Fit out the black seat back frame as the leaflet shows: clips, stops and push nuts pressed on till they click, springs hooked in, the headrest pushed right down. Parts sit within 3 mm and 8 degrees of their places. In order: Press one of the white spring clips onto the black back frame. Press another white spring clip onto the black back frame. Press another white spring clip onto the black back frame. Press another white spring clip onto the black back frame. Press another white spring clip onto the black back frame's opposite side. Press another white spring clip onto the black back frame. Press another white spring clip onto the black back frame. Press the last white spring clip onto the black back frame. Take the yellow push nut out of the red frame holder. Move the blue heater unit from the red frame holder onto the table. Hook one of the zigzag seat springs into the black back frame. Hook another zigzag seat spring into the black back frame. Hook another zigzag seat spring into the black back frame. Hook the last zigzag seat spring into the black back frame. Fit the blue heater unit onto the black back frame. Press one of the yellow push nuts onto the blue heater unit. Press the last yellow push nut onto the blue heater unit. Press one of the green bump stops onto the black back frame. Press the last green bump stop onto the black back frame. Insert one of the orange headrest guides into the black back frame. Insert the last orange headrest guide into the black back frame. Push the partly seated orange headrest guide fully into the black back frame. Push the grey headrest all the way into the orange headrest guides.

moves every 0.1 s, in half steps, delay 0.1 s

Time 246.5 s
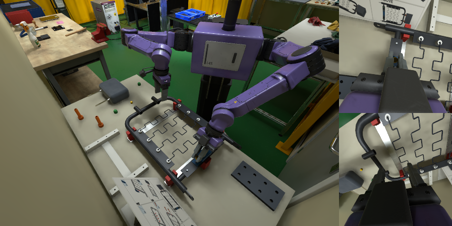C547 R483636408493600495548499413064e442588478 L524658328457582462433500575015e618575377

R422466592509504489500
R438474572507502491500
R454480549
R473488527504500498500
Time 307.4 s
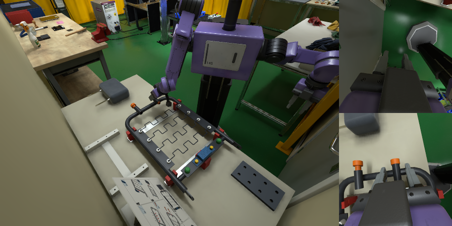C547 R472660435458578547575500567052e519543433 L636629372500600500432500574040e700600420

R418474529469502472460e413446583
R389494524462500464460
R374510509458500461460
R369526486456498461500
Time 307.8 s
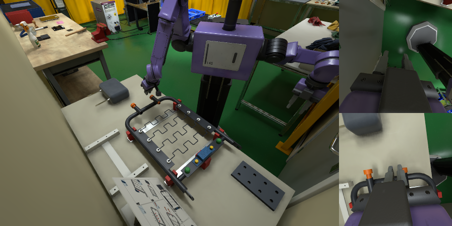C547 R457656438475592530575499566012e499532450 L636629373500600500432500574040e700600420

R373540466456500463500
R393552452457500465500e326564600
R419560447463500470500e353578579
R453558455474500479500e399570545
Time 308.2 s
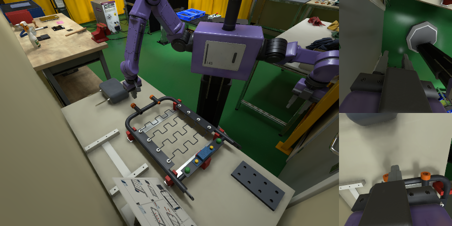C547 R439664432496600507575499566000e470540467 L635629373500600500432500574040e700600420

R477548467485500490500e438550513
R494530481e472528497
Re490510495
hold
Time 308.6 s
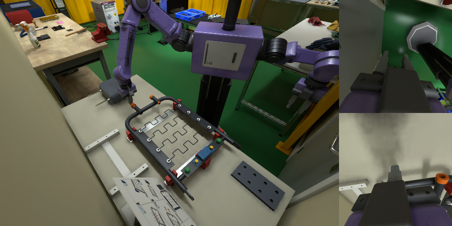C547 R436670428501600501575499566000e462547469 L635629372500600500432500574040e700600420

hold
R498500500
hold
R502500496
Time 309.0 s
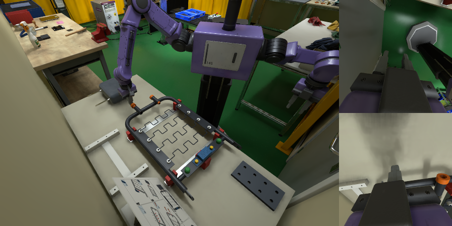C547 R436670428500600500575500566000e462547468 L635629373500600500432500574040e700600420

R509500489
R514500483
R517500478
R519500476
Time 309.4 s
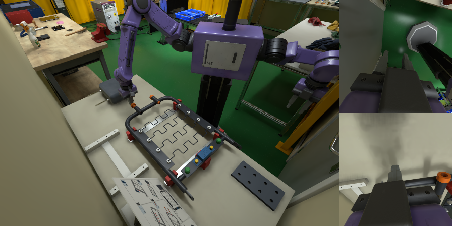C547 R437670426500600500575500566000e463547467 L636629373500600500432500574040e700600420

R519500476
R516500482498500500500
R509500489
hold
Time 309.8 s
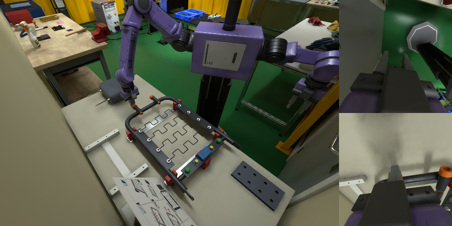C547 R440670422500600500575500566000e464546464 L636629372500600500432500574040e700600420

hold
hold
hold
hold
hold
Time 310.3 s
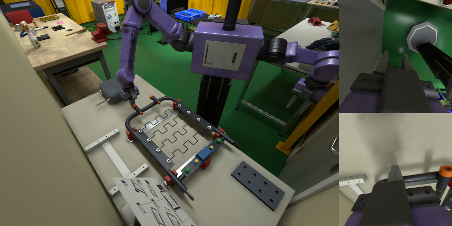C547 R440670422500600500575500566000e464546464 L635629373500600500432500574040e700600420

hold
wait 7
R491494511
R477488524
R463476540
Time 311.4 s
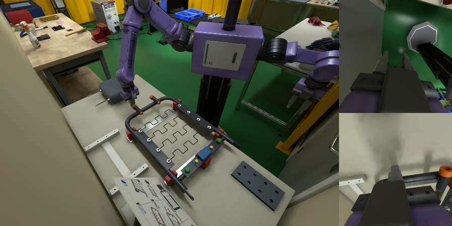C547 R440670423500600499575500566000e464546464 L636629372500600500432500574040e700600420

R459466548
R475460527
R500460502
R521466476
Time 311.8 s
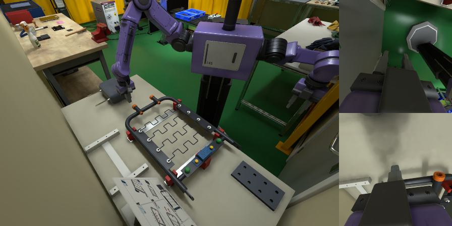C547 R434665429500600499575501566000e464544472 L635629373500600500432500574040e700600420

R530474467e517488492
R523486474e509494493
Re502498496
hold
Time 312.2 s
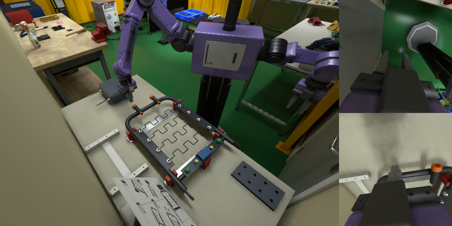C547 R438661424500600500575500566000e467542471 L636630372500600500432500574040e700600420

hold
hold
hold
hold
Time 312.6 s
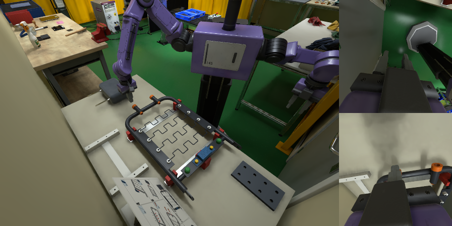C547 R438661424500600499575500566000e467542471 L636629373500600500432500574040e700600420

hold
hold
B501500496
B503500489
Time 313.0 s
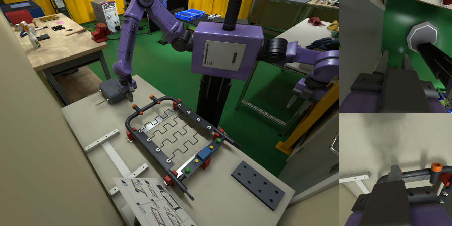C547 R438661424500600499575500566000e467542471 L636629373500600500432500574040e700600420

B507500478
B510500468
R498502502 L496500498 B513500458
B515499449
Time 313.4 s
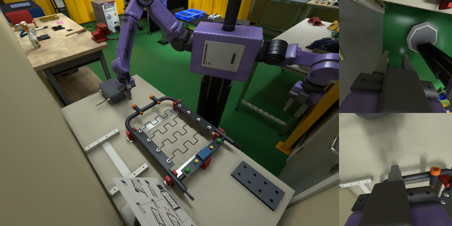C547 R434661431500600499579500561000e466542474 L628629366500600500437500578040e696600412

B518499440
R498500502 L498500500 B520499433
R498500502 B522499428
B523498421
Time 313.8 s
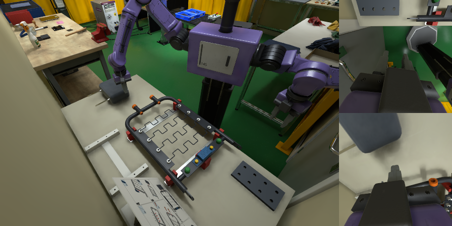C547 R425661449500600499588500548000e464542486 L605629353500600500451500587040e681600388

L498500500 B525498416
B526498413
B527498412
L498500500 B527497409
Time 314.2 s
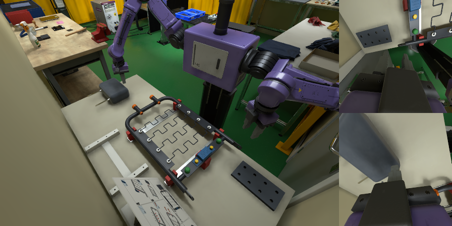C547 R418661475500600499596500526000e464542502 L571629341500600500472500596040e654600358

R500500502 B527497410
B527497412
B526498417
B525498420
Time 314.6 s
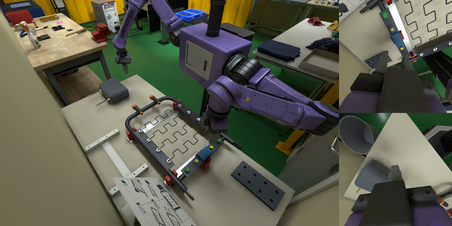C547 R418661509500600500600500499000e470542524 L528629337500600500500500600040e608599329

B523498425
B521498430
R500500500 L502498500 B519498438
B516499447
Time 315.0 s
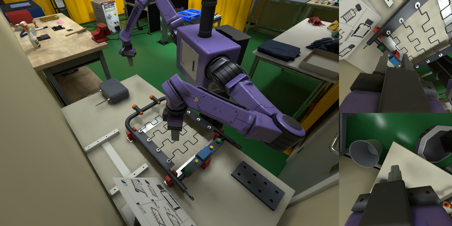C547 R422661529500600500598500481000e476542534 L500630341500600500517500598040e581599320

R500500498 B514499455
L504500498 B511499464
B508499473
R500498498 B505499484
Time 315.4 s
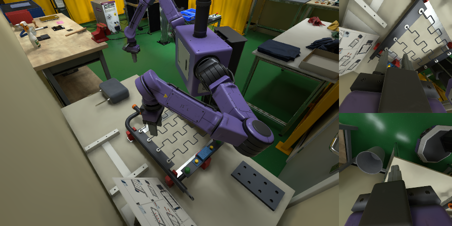C547 R427661543500600500595500469000e482542541 L482629346500600500529500596040e558600315

R500498498 L504500500
hold
hold
hold
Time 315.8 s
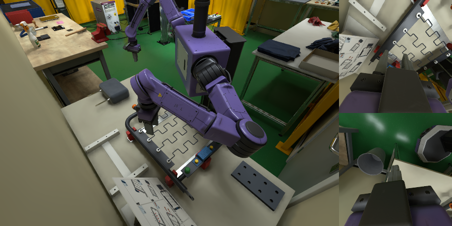C547 R428661544500600500595500468000e483542542 L480629347500600500531500595040e553600315

hold
R498500498 B500500500
R489498487500496500500
R479496470500492500500
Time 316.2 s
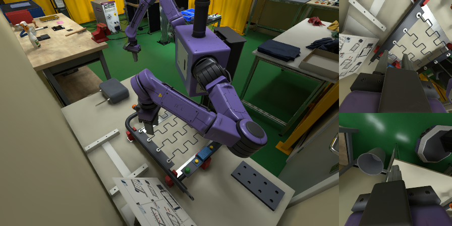C547 R428661544500600500595500468000e483542542 L480629347500600500531500595040e553600315

R463494448500474500500
R451494430500458500500
R443494415498440500500e467518492
R441492409498430500500e464524496
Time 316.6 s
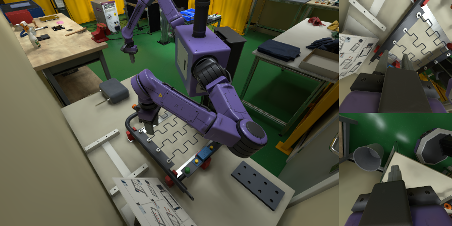C547 R422660536500600500598500482000e479542540 L480629347500600500531500595040e553600315

R442492405498424500500e462526496
R444490405498422500500e461528492
R446492404498422502500e457528487
R448492402498424502534e456530483
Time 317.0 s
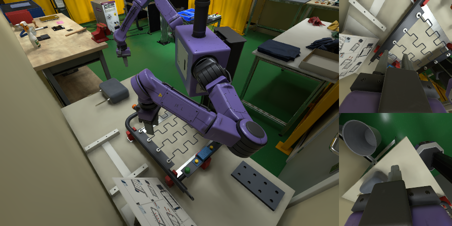C547 R413659520501600499597500525000e473546539 L480629347500600500531500595040e553600315

R450494400498424500500e454530477
R452494400498424500500e453534471
R454494401498422500500e453536467
R457496399498422500500e454536463
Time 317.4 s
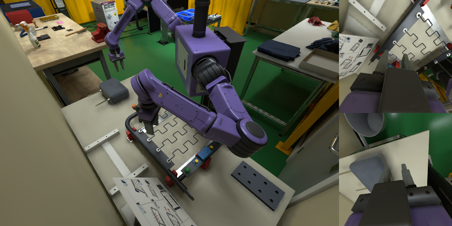C547 R404658504501600499577500563034e465551535 L480629347500600500531500595040e553600315

R459496397498422500500e454536459
R461498397500424500500e455538453
R463500395500424500500
R465504396500424500500
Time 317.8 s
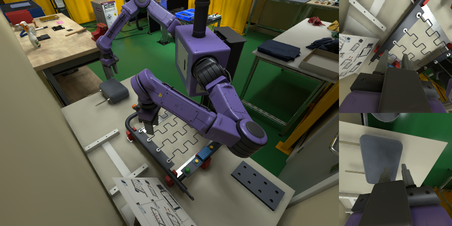C547 R398657487502600499542500591034e457557528 L480629347500600500531500595040e553600315

R469506394498422500500
R473510395498422500500
R477516393498424500500
R481522393498424500500
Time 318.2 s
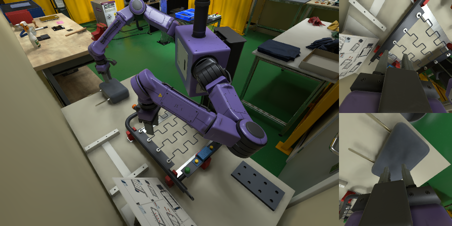C547 R393658470503600500499500600034e451564518 L480629347500600500531500595040e553600315

R485534396500424500500e473562431
R488544404500424500500
R494560421500428500500
R499568439500434502500
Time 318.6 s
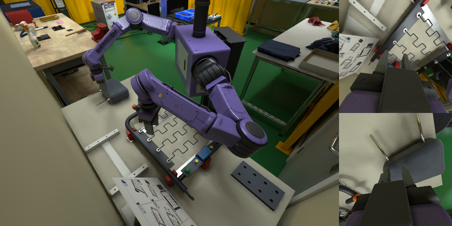C547 R390664453504600502457500590034e446574506 L480629347500600500531500595040e553600315

R502568462498452502500
R502556480498470502500
R505548492498486500500
R503550494
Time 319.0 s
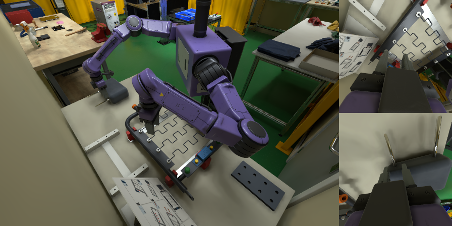C547 R390669448501600503435498576036e444582499 L481629347500600500531500595040e553600315

hold
R490508497500500498503
hold
L490502499
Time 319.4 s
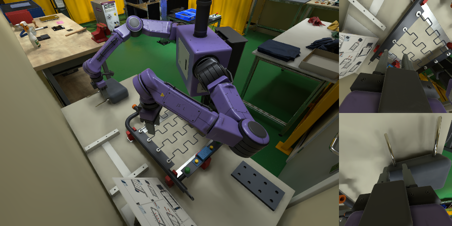C547 R390669447501600506434496575038e445582497 L481629347500600500531500595040e553600315

hold
R495508506
R497506508
R495506506498500502497 L496500502
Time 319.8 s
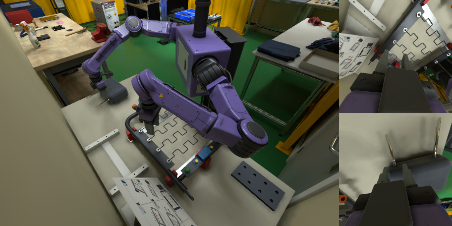C547 R389669447501600505434497575038e445582497 L481629347500600500531500595040e553600315

R496504504
R498502502
R500500502
R498500500
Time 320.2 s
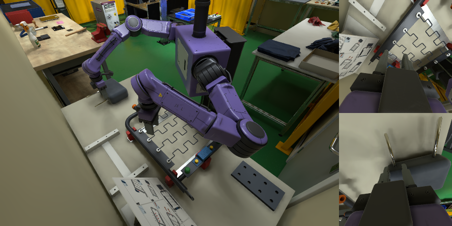C547 R389669447501600505434497575035e445581498 L480629347500600500531500595040e553600315

R493502493
R489506489
R489518487498496498503
R491530491496492496503
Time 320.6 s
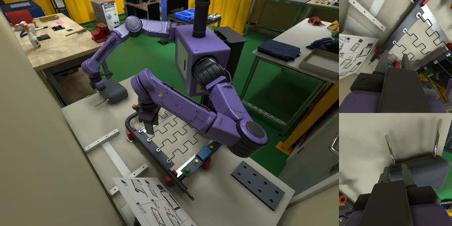C547 R388670446501600504433497575038e445583496 L480629347500600500531500595040e553600315

R496534498496490496496
R500530500496492498500
R502520502
hold
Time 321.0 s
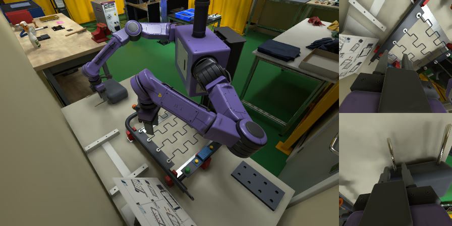C547 R388675445503600503430500571034e444587495 L480629347500600500531500595040e553600315

hold
hold
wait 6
R502500498500498500500
hold
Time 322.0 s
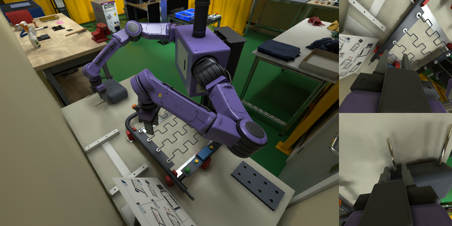C547 R388675446503600502430500571034e444587495 L480629347500600500531500595040e553600315

hold
hold
R502512502
R504524502
R506536505
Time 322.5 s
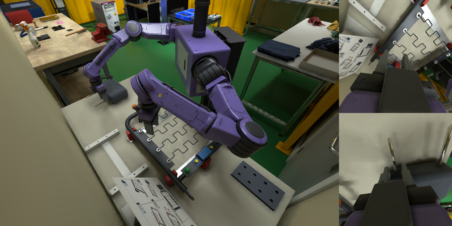C547 R388676445502600502429500571034e444588495 L480629347500600500531500595040e553600315

R506538505
R506534505
R507530507
hold
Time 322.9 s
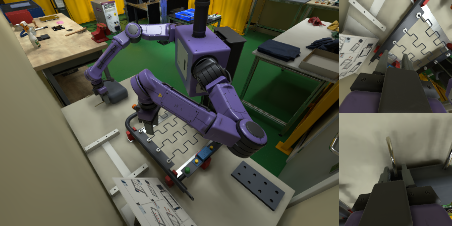C547 R389682446503600502429500571034e444590495 L480629347500600500531500595040e553600315

R504510504
hold
hold
R500502500500500500466
hold
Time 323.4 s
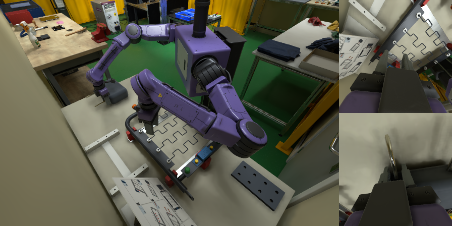C547 R389684446503600502429500571034e444591495 L480629347500600500531500595040e553600315

R500500500
hold
R500500500500500500500
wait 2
R512498499500498500500
R525498497500494500500e500486518
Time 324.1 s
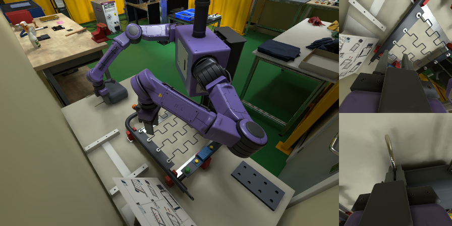C547 R389684446503600502429500571009e444591495 L480629347500600500531500595040e553600315

R541498492500486500500
R551498491500480500500 L502500500
R559498492500472500500
R563498495500464498500
